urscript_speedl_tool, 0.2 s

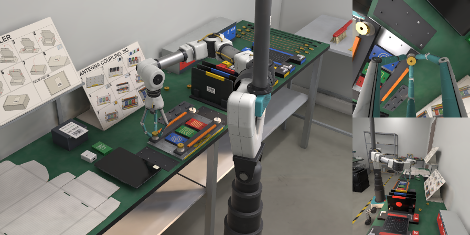R -99 1317 1872, 0 100 0, -85 0 53, 30, tips 0 -21 200, 19 11 200, -18 11 199. Base. Camera 1368, 0 55 84, 100 0 0

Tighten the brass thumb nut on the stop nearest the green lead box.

speedl(in_tool([0.000, 0.002, 0.003, 0.01, 0.00, -2.19]), a=5)
rq_move(224)
set_thumb([0.000, 0.025, 0.000])
set_index([-0.023, -0.012, 0.000])
set_middle([0.021, -0.010, 0.000])
set_base([0.000, 0.000, 0.00])
